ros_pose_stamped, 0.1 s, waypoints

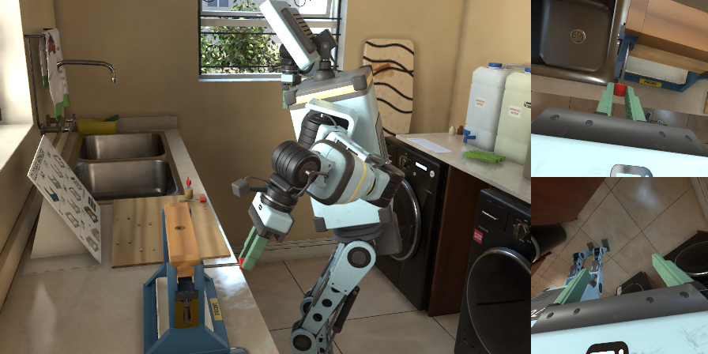R 248 -376 294, 0 0 -100, 0 -100 0, 110. L 71 823 205, 38 19 -91, 46 -89 1, 21. Base. Camera -174 1678 666, 23 -92 -31, -97 -25 3
right_pose: {position: {x: 0.2482, y: -0.3759, z: 0.2936}, orientation: {x: 1.000, y: -0.001, z: -0.002, w: 0.000}}
right_gripper: {position: 0.1100}
left_pose: {position: {x: 0.0712, y: 0.8232, z: 0.2048}, orientation: {x: -0.948, y: -0.231, z: -0.211, w: 0.048}}
left_gripper: {position: 0.0205}
base: {forward: 0.0000, left: 0.0000, turn_left: 0.000}

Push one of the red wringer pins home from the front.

right_pose: {position: {x: 0.2488, y: -0.3756, z: 0.2935}, orientation: {x: 1.000, y: -0.001, z: 0.000, w: -0.001}}
left_pose: {position: {x: 0.1118, y: 0.8446, z: 0.2061}, orientation: {x: -0.951, y: -0.227, z: -0.206, w: 0.045}}
left_gripper: {position: 0.0001}
base: {forward: 0.0003, left: 0.0005, turn_left: -0.001}
